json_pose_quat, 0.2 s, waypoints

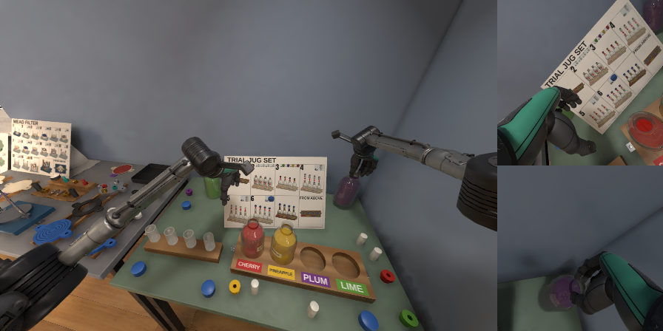R 660 -502 184, 0 0 -100, 56 -83 0, 25, tips 15 27 124, 22 66 125, 4 68 126, -13 60 122, -28 62 110. L 531 19 227, 2 0 -100, -93 37 -2, 76, tips 14 -1 125, 21 -92 125, 4 -93 126, -13 -93 122, -27 -90 109. Base. Head -4 29. Camera 120 -9 595, 83 -6 -55, -7 -100 0
{"right": {"position": [0.660, -0.502, 0.184], "rotation": [0.001, 0.956, 0.292, -0.001], "gripper": 0.025, "thumb": [0.015, 0.027, 0.124], "index": [0.022, 0.066, 0.125], "middle": [0.004, 0.068, 0.126], "ring": [-0.013, 0.060, 0.122], "little": [-0.028, 0.062, 0.110]}, "left": {"position": [0.531, 0.019, 0.227], "rotation": [0.006, -0.561, 0.828, -0.006], "gripper": 0.076, "thumb": [0.014, -0.001, 0.125], "index": [0.021, -0.092, 0.125], "middle": [0.004, -0.093, 0.126], "ring": [-0.013, -0.093, 0.122], "little": [-0.027, -0.090, 0.109]}, "base": [0.000, 0.000, 0.000], "head": [-0.075, 0.514]}

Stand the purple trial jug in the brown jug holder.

{"right": {"position": [0.642, -0.464, 0.319], "rotation": [0.003, 0.967, 0.256, 0.001], "gripper": 0.007, "thumb": [0.020, 0.066, 0.106], "index": [0.020, 0.040, 0.116], "middle": [0.005, 0.051, 0.119]}, "left": {"position": [0.530, 0.019, 0.227], "rotation": [0.007, -0.561, 0.828, -0.007], "gripper": 0.077, "thumb": [0.015, -0.001, 0.125], "middle": [0.004, -0.093, 0.125], "ring": [-0.013, -0.092, 0.122], "little": [-0.028, -0.094, 0.107]}}
